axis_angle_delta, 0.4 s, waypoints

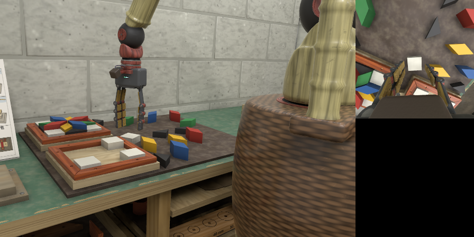R 614 63 936, 0 1 -100, -95 -31 0, 62. Base. Camera -138 673 1186, 65 -73 -23, -74 -67 5

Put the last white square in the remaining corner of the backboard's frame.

position: 0.0 0.0 -3.2; rotation: -0.38 -0.18 0.91 0.4
base: 0.0 0.0 0.0
